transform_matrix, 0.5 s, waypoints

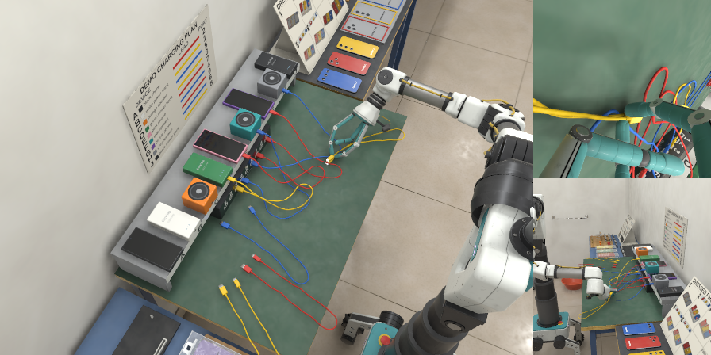R 470 -422 10, 30 73 -61, 23 57 79, 36, tips 0 53 154, 9 5 198, -8 5 198. Base. Camera 223 572 1385, 25 -49 -83, -90 -44 -1
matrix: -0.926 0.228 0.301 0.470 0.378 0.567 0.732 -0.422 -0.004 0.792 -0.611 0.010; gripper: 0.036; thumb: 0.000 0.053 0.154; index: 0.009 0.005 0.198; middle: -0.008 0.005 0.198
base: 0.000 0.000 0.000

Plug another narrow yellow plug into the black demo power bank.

matrix: -0.924 0.232 0.304 0.469 0.382 0.568 0.729 -0.436 -0.004 0.789 -0.614 0.030; gripper: 0.021; index: 0.000 0.003 0.195; middle: 0.001 0.004 0.195
